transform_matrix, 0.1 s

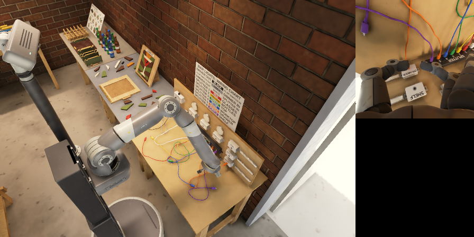R 655 -196 958, 42 27 -87, 10 93 34, 24, tips 0 -25 157, 30 123 158, 0 22 160, -30 123 158. Base. Camera 19 -713 2280, 38 56 -74, 83 -56 0
matrix: -0.901 0.104 0.422 0.655 0.235 0.934 0.271 -0.196 -0.366 0.343 -0.865 0.958; gripper: 0.024; thumb: 0.000 -0.025 0.157; index: 0.030 0.123 0.158; middle: 0.000 0.022 0.160; ring: -0.030 0.123 0.158
base: 0.000 0.000 0.000

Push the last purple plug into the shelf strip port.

matrix: -0.906 0.178 0.383 0.618 0.251 0.956 0.149 -0.243 -0.340 0.231 -0.912 0.969; thumb: 0.000 -0.024 0.157; index: 0.030 0.125 0.157; middle: 0.000 0.023 0.160; ring: -0.030 0.125 0.158
